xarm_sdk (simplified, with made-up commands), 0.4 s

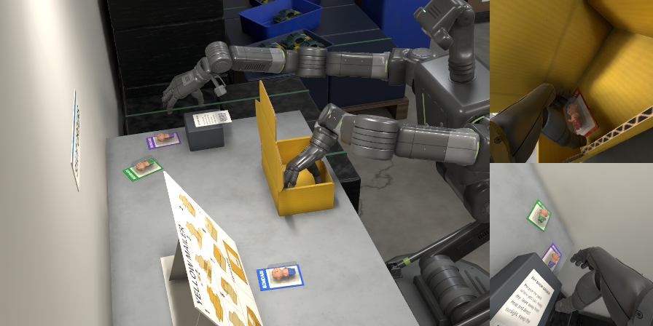R 762 -390 120, 4 -43 -90, 100 9 0, 86, tips 15 -4 124, 21 97 125, 4 97 125, -13 97 122, -27 96 106. L 488 14 26, 1 44 -90, -100 0 0, 78, tips 15 0 125, 21 -93 126, 4 -93 126, -13 -93 122, -28 -95 107. Base. Camera 842 1309 1085, -12 -81 -58, -98 18 -5
right.set_servo_cartesian([762.4, -389.5, 120.0, 179.8, 25.6, 95.3])
right.set_gripper_position(757)
right.move_thumb(14.5, -3.5, 124.2)
right.move_index(21.3, 97.0, 125.4)
right.move_middle(4.0, 97.0, 125.3)
right.move_ring(-12.8, 97.5, 121.9)
right.move_little(-27.5, 96.1, 106.5)
left.set_servo_cartesian([487.7, 14.1, 25.9, -179.7, 26.2, -90.1])
left.set_gripper_position(694)
left.move_thumb(15.2, 0.3, 124.5)
left.move_index(21.1, -92.9, 125.5)
left.move_middle(3.8, -93.1, 125.5)
left.move_ring(-12.5, -93.4, 121.8)
left.move_little(-27.5, -94.8, 107.1)
base.move(0.0, 0.0, 0.0)

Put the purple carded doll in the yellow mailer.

right.set_servo_cartesian([762.5, -389.5, 119.9, 179.9, 25.7, 95.3])
right.move_middle(4.0, 97.2, 125.3)
right.move_ring(-12.8, 97.6, 121.9)
right.move_little(-27.8, 97.9, 105.6)
left.set_servo_cartesian([487.7, 10.7, 59.7, -179.7, 26.2, -90.1])
left.set_gripper_position(696)
left.move_thumb(15.3, 0.5, 124.5)
left.move_middle(3.8, -93.0, 125.5)
left.move_ring(-12.5, -93.5, 121.8)
left.move_little(-28.0, -94.8, 106.9)
